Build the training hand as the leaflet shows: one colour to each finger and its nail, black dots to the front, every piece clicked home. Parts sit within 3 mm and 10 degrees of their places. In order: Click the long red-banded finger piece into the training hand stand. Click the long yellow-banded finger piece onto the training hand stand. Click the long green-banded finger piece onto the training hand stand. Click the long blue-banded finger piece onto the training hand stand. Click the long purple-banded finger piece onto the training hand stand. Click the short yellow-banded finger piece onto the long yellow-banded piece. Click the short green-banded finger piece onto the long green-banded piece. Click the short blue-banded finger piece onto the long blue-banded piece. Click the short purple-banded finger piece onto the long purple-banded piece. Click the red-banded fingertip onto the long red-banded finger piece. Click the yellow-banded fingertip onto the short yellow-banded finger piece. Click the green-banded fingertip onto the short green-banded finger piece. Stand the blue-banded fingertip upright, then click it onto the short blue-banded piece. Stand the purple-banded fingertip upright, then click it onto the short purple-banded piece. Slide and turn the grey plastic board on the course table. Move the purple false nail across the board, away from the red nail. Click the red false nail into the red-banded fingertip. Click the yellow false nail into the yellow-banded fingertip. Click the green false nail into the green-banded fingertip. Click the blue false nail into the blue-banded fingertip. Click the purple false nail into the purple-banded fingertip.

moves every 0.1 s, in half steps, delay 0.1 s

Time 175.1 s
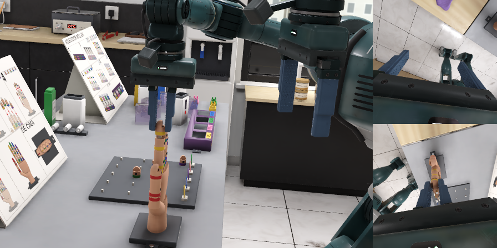C516 R494576499499600500400499508017e522531568 L541552432500600500481500598110e613504410

R501522502
R500522500
hold
R501510502
R501504502
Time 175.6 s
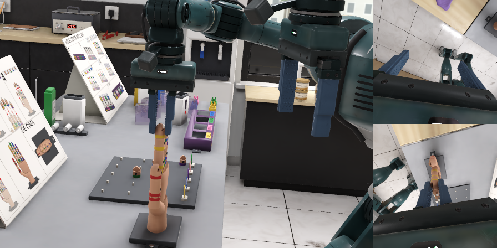C516 R494577499499600500400499509017e522532569 L541552432500600500481500598110e613504410

R500500500
R500496500
hold
hold
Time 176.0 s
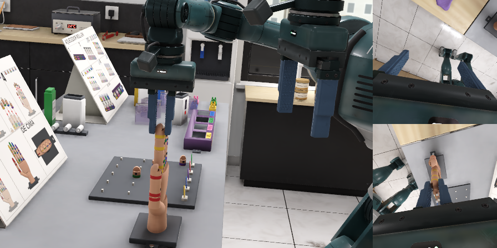C516 R494577499500600500400500508017e522532568 L541552432500600500481500598110e613504410

R501496502500500500511
Re502488499
hold
hold
R498486501
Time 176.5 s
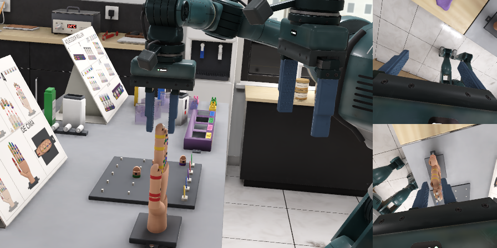C516 R494577499500600500400500508028e522530569 L541552432500600500481500598110e613504410

R498462505
R494456531500510500500
R488478573500526500500
R480510605500542500500
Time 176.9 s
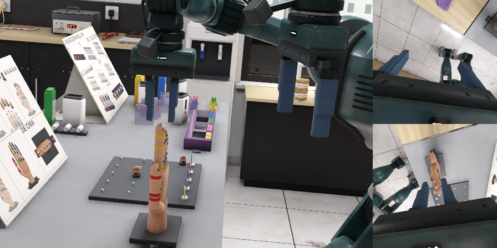C516 R493571502500600500401500511028e522527570 L541552431500600501481499598110e613504410

R478534615500556500500e490514610
R479550612502566499500e499516606
R481558611502572499500e506522602
R482564608502576499500e511526594
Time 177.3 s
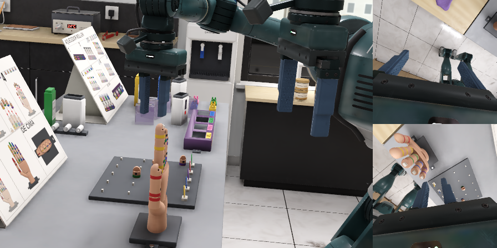C516 R488576525499600500412500548028e520530593 L541552432500600501481499598110e613504410

R481566606500578500500e516526587
R482568604500576500500
R482570601500574500500
R481574599502570499500
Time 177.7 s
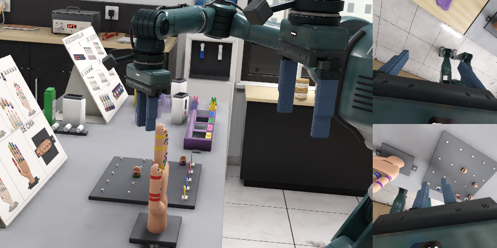C516 R484590547500600500452500588028e523536612 L541552432500600501481499598110e613505410

R482578596502566499500
R485578588500554500500
R487578576501540502500e522524540
R490570553501524502500
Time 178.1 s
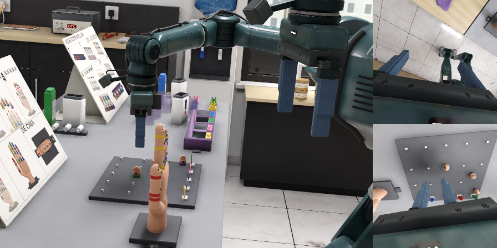C516 R480607568500600500498500600028e528544625 L541552432500600501481500598110e613505410

R494556526
R499538507
R500518500
hold
